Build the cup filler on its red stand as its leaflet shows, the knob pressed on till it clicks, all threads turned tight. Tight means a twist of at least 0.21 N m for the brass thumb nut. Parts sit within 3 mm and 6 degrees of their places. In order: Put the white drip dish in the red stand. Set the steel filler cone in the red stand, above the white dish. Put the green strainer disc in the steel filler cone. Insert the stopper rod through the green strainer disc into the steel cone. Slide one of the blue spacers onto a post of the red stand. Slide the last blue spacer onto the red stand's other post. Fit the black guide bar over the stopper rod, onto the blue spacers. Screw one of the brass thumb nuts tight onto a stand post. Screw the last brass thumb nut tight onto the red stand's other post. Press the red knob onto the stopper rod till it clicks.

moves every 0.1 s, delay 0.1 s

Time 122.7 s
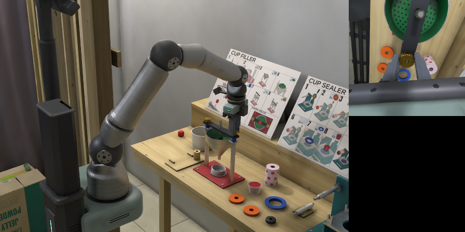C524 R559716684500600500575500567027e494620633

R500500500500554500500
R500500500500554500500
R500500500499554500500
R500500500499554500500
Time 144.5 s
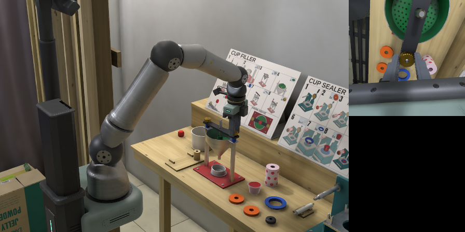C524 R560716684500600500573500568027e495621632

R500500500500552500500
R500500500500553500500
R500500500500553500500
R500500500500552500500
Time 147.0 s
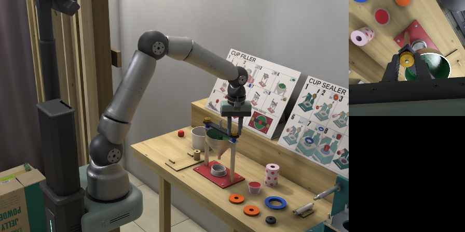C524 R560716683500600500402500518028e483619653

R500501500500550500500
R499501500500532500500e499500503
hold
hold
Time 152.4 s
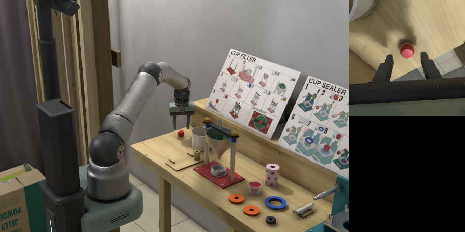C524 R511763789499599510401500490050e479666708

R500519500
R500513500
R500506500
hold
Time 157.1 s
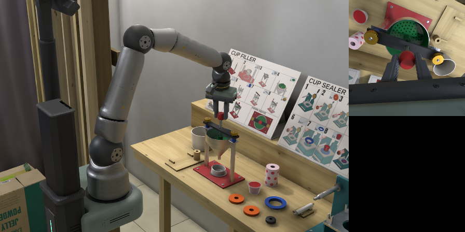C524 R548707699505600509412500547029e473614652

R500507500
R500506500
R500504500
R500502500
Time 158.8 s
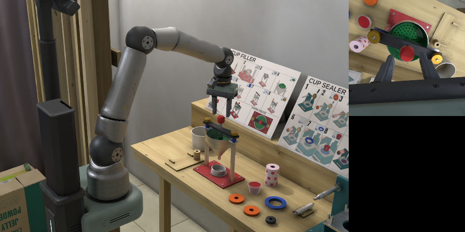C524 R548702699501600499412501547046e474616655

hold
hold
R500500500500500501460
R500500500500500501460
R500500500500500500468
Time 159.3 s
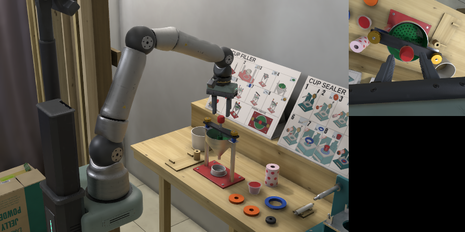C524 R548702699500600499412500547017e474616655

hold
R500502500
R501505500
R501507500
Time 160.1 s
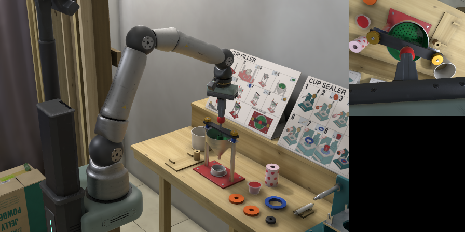C524 R548704699500600501412500547000e475616655

R499515500
R499517500
Re506503501
hold
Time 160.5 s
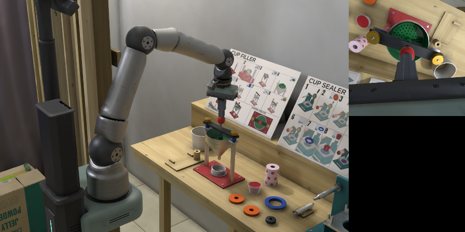C524 R548704699501600501412500547000e475616655

hold
hold
R500509500
R499499500
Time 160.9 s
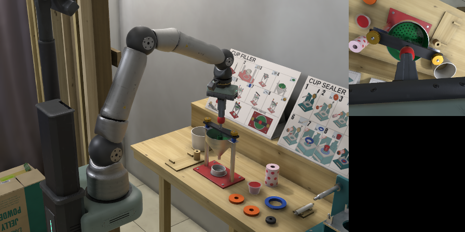C524 R548704699500600501412500547000e475616654

R497482498
R493464495
R486461489
R480468484500500500540
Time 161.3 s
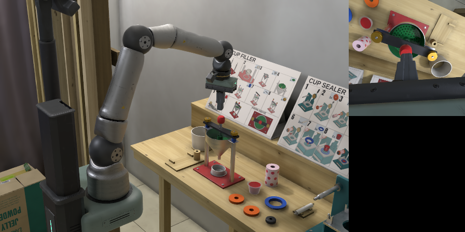C524 R545692697500600500412500547000e470613650

R482481486500500500540
R488494492499500501540
R495500497499500501500
R499500499
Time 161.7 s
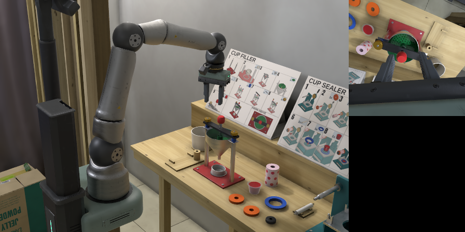C524 R539687692500600500412500547045e464610645

hold
hold
hold
hold
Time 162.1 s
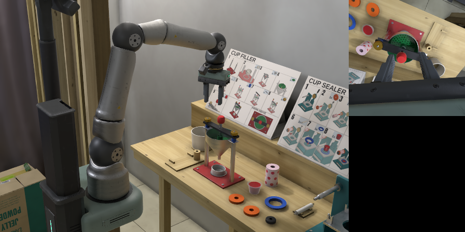C524 R539687692500600500412500547045e465610645

hold
hold
hold
hold
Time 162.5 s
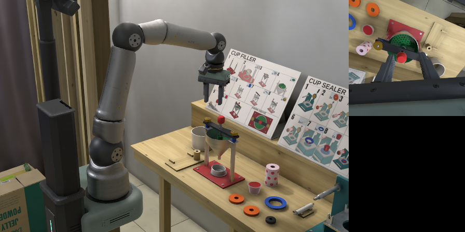C524 R539687692500600500412500547045e465610645

hold
hold
hold
hold
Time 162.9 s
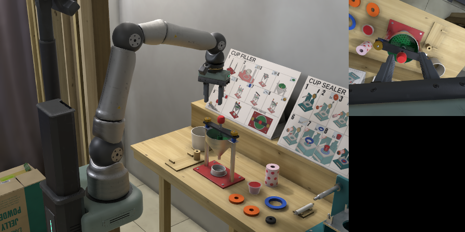C524 R539687692500600500412500547045e465610645

done
